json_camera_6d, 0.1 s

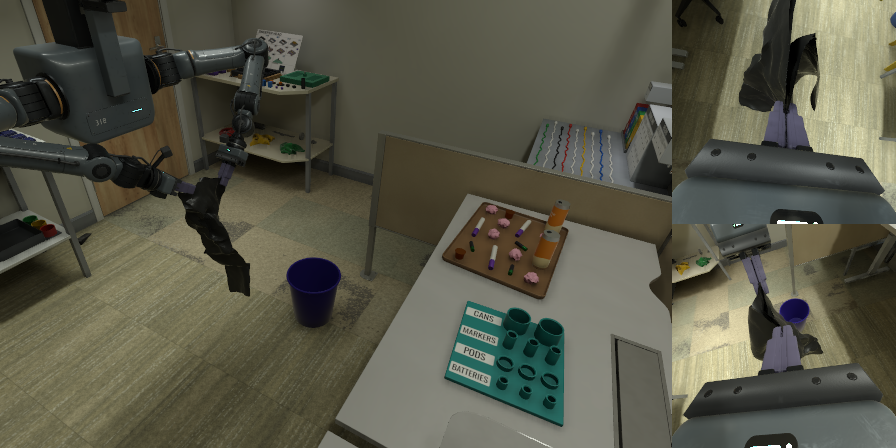R -449 -109 1226, 47 13 87, 80 36 -48, 2. L -393 -146 1382, -34 94 -4, -87 -30 38, 6. Base. Camera 1581, 4 -83 -56
{"right": {"position": [-0.449, -0.109, 1.226], "rotation": [0.379, -0.923, -0.066, 0.799, 0.362, -0.480], "gripper": 0.002}, "left": {"position": [-0.393, -0.146, 1.382], "rotation": [-0.349, -0.166, -0.922, -0.873, -0.300, 0.384], "gripper": 0.006}, "base": [0.000, 0.000, 0.000]}

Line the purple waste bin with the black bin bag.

{"right": {"position": [-0.449, -0.109, 1.225], "rotation": [0.378, -0.924, -0.066, 0.799, 0.361, -0.480], "gripper": 0.000}, "left": {"position": [-0.396, -0.126, 1.390], "rotation": [-0.288, -0.309, -0.907, -0.878, -0.294, 0.379], "gripper": 0.000}, "base": [0.000, 0.000, 0.000]}
